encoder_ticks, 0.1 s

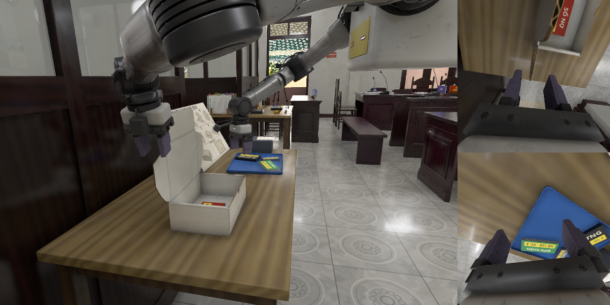R joints 55 59 -89 99 66 -65 3, 445 -352 889, 0 0 -100, 67 -74 0, 91. L joints 71 43 -86 94 85 -70 -40, 540 186 1019, 0 -26 -97, -100 0 0, 40. Torso joints 481. Base. Camera 225 758 1172, 23 -94 -26, -97 -23 -3
2672,2714,1038,3171,2800,1307,2081,91,2851,2535,1065,3122,3012,1254,1591,40,481,0,0,2048

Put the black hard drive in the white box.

2645,2762,1067,3127,2834,1337,2153,91,2851,2535,1065,3122,3012,1254,1591,40,481,0,0,2048
